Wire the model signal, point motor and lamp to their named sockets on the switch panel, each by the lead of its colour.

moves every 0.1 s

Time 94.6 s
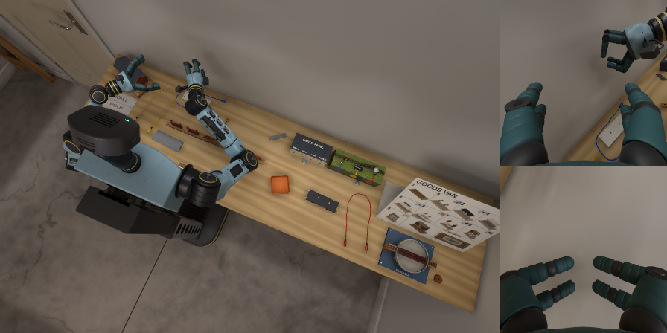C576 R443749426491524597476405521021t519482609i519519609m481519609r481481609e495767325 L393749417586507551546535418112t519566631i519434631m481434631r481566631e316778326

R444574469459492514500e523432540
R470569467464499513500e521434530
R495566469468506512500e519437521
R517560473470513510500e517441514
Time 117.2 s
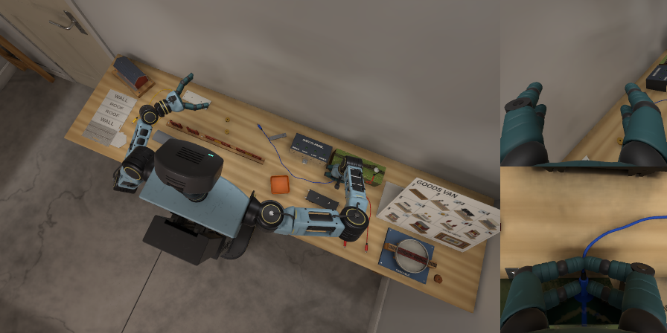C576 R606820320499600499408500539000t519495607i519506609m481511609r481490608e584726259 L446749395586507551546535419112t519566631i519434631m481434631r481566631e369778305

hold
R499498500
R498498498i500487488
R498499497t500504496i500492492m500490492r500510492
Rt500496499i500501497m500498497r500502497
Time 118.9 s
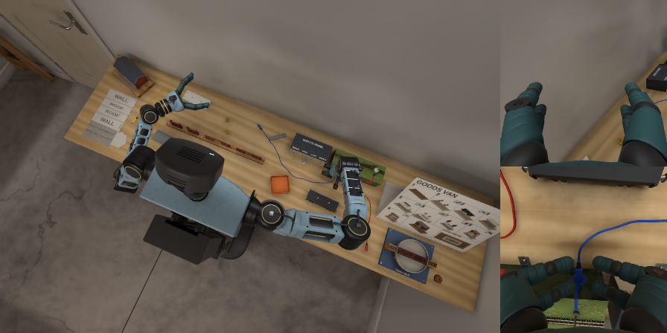C576 R603812320507600502407506535021t519481609i519518609m481518609r481482609e584724252 L446749395586507551546535418112t519566631i519434631m481434631r481566631e369778304

R468472507509489485500
R462479510510488484500
R459488514512488484500
R456495519512488486500
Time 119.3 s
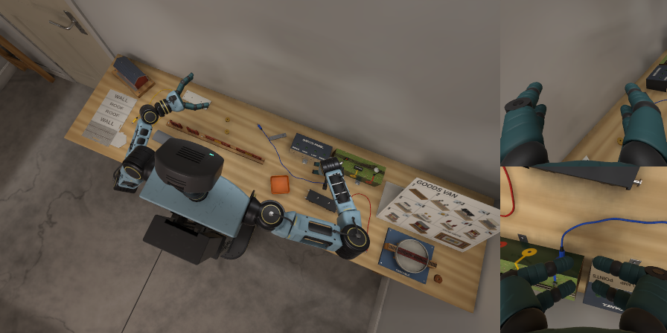C576 R591804324525595517405521524021t519481609i519518609m481518609r481482609e582723244 L446749395586507551546535418112t519566631i519434631m481434631r481566631e369778305

R453499526512486490500
R451500534510485493500
R449500540507484497500
R447500545505483499500e509503546
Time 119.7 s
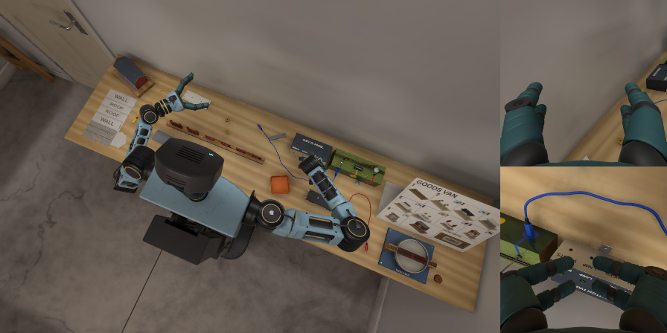C576 R575804336529591531404527510021t519481609i519518609m481518609r481482609e583725250 L446749395585507551546535418112t519566631i519434631m481434631r481566631e369778305

R446500547503482501500e506502554
R446500548502482501500
R446499548502482502500
R445499547502482502500
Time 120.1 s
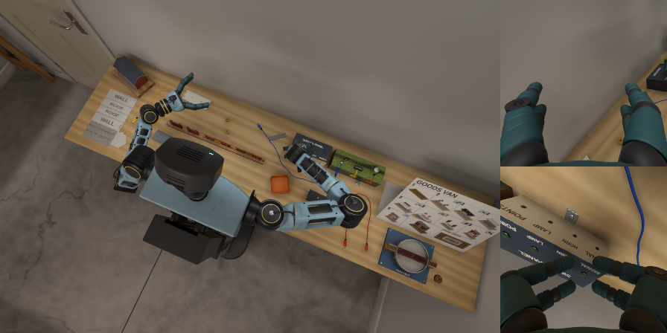C576 R559805350522590538404526493021t519481609i519518609m481518609r481482609e585726269 L446749396585507551546535418112t519566631i519434631m481434631r481566631e369777304

R446499546501483502500
R447500545499483502500e486503558
R450499543495484502500e481498560
R453498540491485503500e477496558
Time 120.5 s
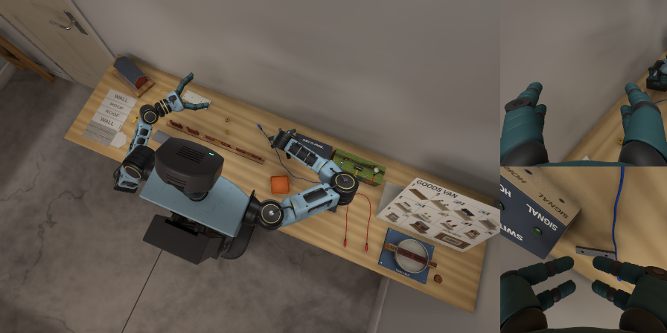C576 R539805366511592539407523472021t519481609i519518609m481518609r481482609e580727288 L446749396585507551546535418112t519566631i519434631m481434631r481566631e369778304

R458498536486487503500
R461500533483488503500
R463505530481488502500
R465512528480488501500
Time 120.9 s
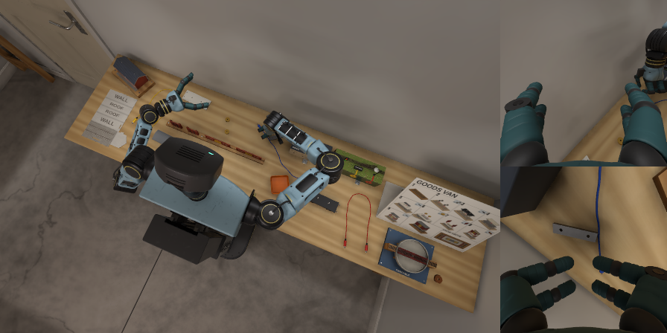C576 R528805376505597524411515458021t519481609i519518609m481518609r481482609e570726307 L446749396585507551546535419112t519566631i519434631m481434631r481566631e369777304

R469521524481488501500
R475528520482489501500
R483531512485491501500
R490531507489494500500
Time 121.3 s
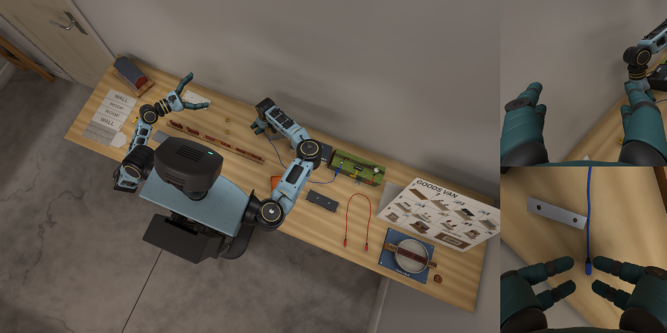C576 R518815383503600501417503444021t519481609i519518609m481518609r481482609e555732320 L446749396585507551546535418112t519566631i519434631m481434631r481566631e369777304

R496525502493497500500
R499519500
hold
hold
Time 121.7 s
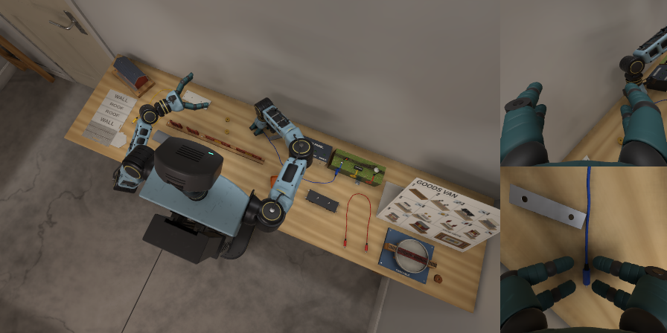C576 R517821384503600496419500442021t519481609i519518609m481518609r481482609e548737323 L446749396585507551546535418112t519566631i519434631m481434631r481566631e369777304

R501501499
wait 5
R501500498
hold
hold
R501499498
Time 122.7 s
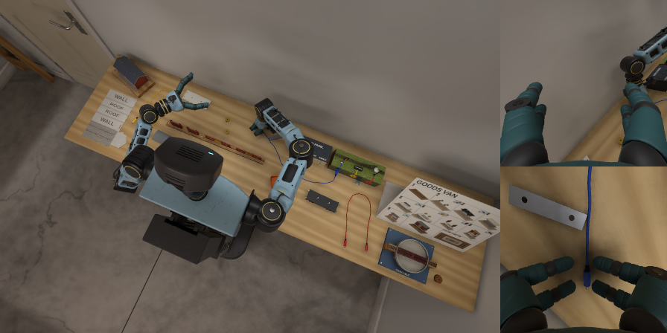C576 R518821384503600496418500442021t519481609i519518609m481518609r481482609e548738322 L446749396586507551546535418112t519566631i519434631m481434631r481566631e369777304

hold
hold
hold
R499501499
R498502498
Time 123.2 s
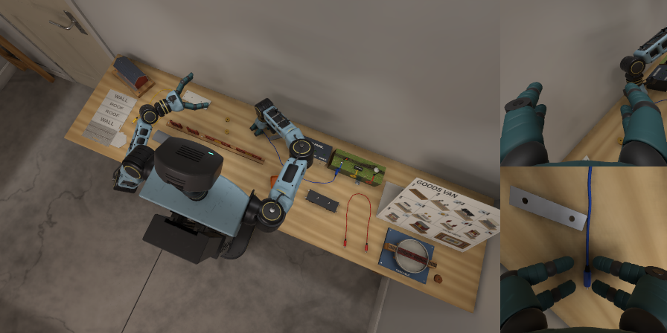C576 R518821384503600496418500442021t519481609i519518609m481518609r481482609e549738322 L446749396586507551546535418112t519566631i519434631m481434631r481566631e369777304

R497504498
R496505498
R497506498
R498506498
